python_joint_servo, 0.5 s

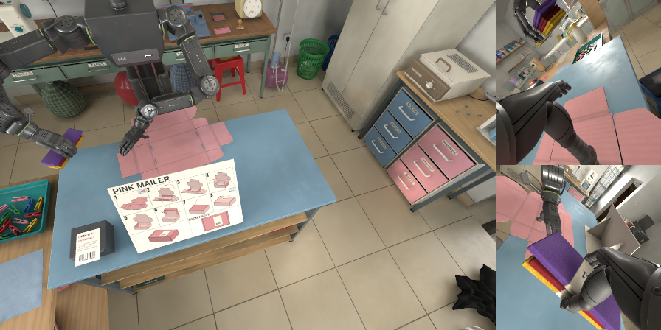R joints 73 74 -77 96 113 -62 -51, 492 -326 1011, 0 0 -100, 42 91 0, 51, tips 14 4 105, 17 68 105, 4 68 105, -10 68 103, -23 70 92. L joints 48 18 -80 103 33 -53 27, 423 -115 872, 6 -12 -99, -51 85 -13, 81, tips 13 31 89, 18 -110 89, 3 -110 91, -11 -111 88, -26 -105 70. Torso joints 767. Base. Camera 1207 122 1777, -49 22 -84, 32 94 6
right.servo_j([1.283, 1.296, -1.338, 1.681, 1.973, -1.084, -0.896])
right.gripper.move(0.051)
right.move_thumb(0.014, 0.004, 0.105)
right.move_index(0.017, 0.068, 0.105)
right.move_middle(0.004, 0.068, 0.105)
right.move_ring(-0.010, 0.068, 0.103)
right.move_little(-0.023, 0.070, 0.092)
left.servo_j([0.843, 0.317, -1.389, 1.806, 0.572, -0.930, 0.464])
left.gripper.move(0.081)
left.move_thumb(0.013, 0.031, 0.089)
left.move_index(0.018, -0.110, 0.089)
left.move_middle(0.003, -0.110, 0.091)
left.move_ring(-0.011, -0.111, 0.088)
left.move_little(-0.026, -0.105, 0.070)
torso.move(0.767)
base.move(0.000, 0.000, 0.000)

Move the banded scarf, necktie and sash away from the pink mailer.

right.servo_j([1.283, 1.296, -1.338, 1.683, 1.972, -1.083, -0.892])
right.gripper.move(0.036)
right.move_thumb(0.013, 0.023, 0.104)
right.move_index(0.017, 0.057, 0.104)
right.move_middle(0.003, 0.065, 0.105)
right.move_ring(-0.010, 0.065, 0.102)
left.servo_j([0.822, 0.031, -1.436, 1.488, 0.473, -0.834, 0.479])
left.move_thumb(0.013, 0.032, 0.088)
left.move_index(0.018, -0.110, 0.090)
left.move_little(-0.025, -0.105, 0.070)
